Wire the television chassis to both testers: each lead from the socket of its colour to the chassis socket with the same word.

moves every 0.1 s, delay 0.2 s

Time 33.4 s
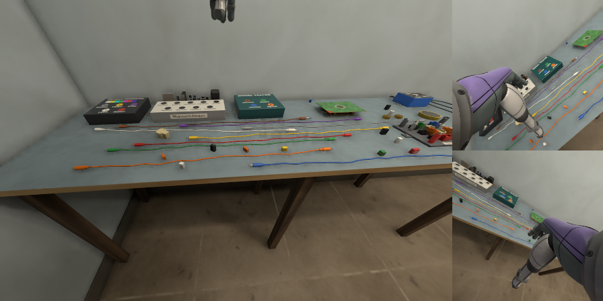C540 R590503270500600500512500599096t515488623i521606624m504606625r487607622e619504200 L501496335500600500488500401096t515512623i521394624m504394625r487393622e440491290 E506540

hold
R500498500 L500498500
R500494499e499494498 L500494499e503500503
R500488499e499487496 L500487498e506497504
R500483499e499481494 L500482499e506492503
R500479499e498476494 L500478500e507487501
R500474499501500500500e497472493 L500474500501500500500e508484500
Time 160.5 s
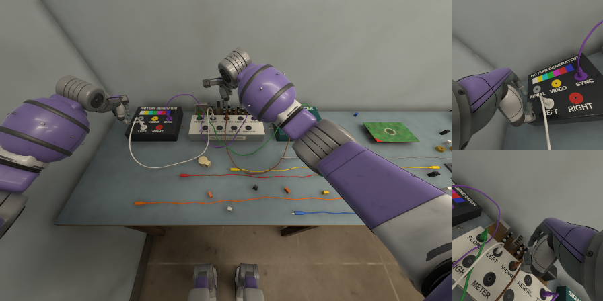C555 R508594373507600506482495598009t517530607i518564608m507544574r490540566e556565293 L405599359497600506529507405008t518470607i518436608m507456574r490460566e394566262 E500555

R554498477499502489500 L515485484503508508500
R554498477499502489500 L517491485504509508500
R553497477500503489500 L518496485503508508500
R553498477500503489500 L518497485503508509500
R554498477500503489500 L519498484503508509500
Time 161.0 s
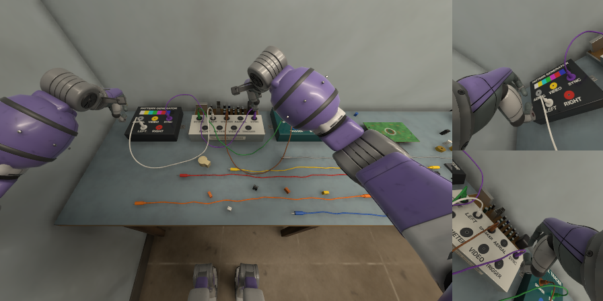C555 R535592361525597506486498599009t517530607i518564608m507544574r490540566e578566286 L413593352484598513514516402008t518470607i518436608m507456574r490460566e390563256 E500555

R554499477499503489500 L518498484503508509500
R554498477500503489500e538492478 L518498485503508509500
R554498477500503489500e538490476 L519499484503509509500
R553500478500503490500e535490473 L520500483503508509500
R554502477500503490500e534489469 L521501482502508509500
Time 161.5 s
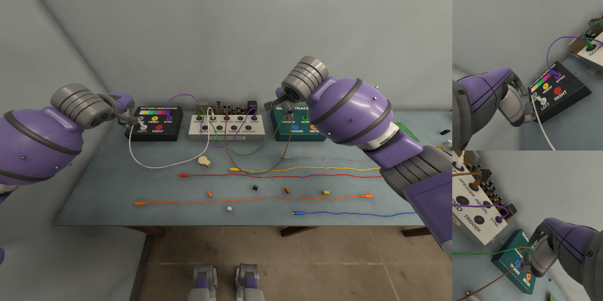C555 R563590349543590505490499600009t517530607i518564608m507544574r490540566e597563274 L422591344470593523496523403008t518470607i518436608m507456574r490460566e387563251 E500555

R554504477500502491500 L523503482501507510500
R554507477500502491500 L525505480501507511500
R552510478500502492500 L526508479500506511500
R552513478500502492500 L526511478499505511500
R553515478500502493500 L527513478498503511500
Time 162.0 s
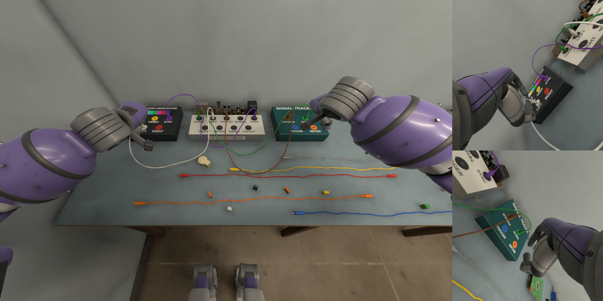C555 R591593337557582503494500600009t517530607i518564608m507544574r490540566e613557256 L433594334457586529481523405008t518470607i518436608m507456574r490460566e389567250 E500555

R553516478500502493500 L527515478497501511500
R553516478500502493500 L526518480496500510500
R551516478500502493500 L526519481495499509500e525521512
R552516478500502494500 L525521481495498509500
R552516479500502494500 L524520481495497509500
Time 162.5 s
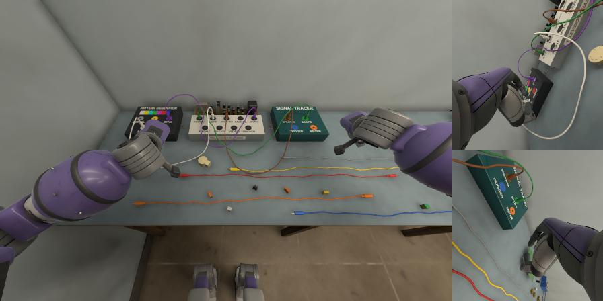C555 R618601325567574501498501600009t517530607i518564608m507544574r490540566e623546239 L446602323443578525476513404008t518470607i518436608m507456574r490460566e400578254 E500555

R553516478500502493500 L525522481495497509500
R553516477500502493500 L524522481495497509500
R553516477501502493500 L521525483495498508500
R551517479501501493500 L516526487496498506500
R545523481500501494500 L511528492498499504500
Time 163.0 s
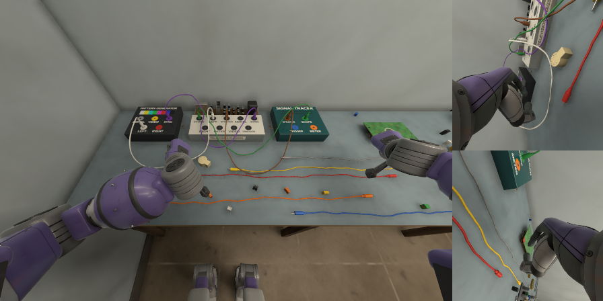C555 R643608315574567499501500600009t517530607i518564608m507544574r490540566e626534230 L456612314431571517479503402008t518470607i518436608m507456574r490460566e414588257 E500555

R537530484500501495500 L507527495499499503500e508506497
R522533490500501497500 L503523498
R509531496 L501516500
R501520499 L500510500
hold
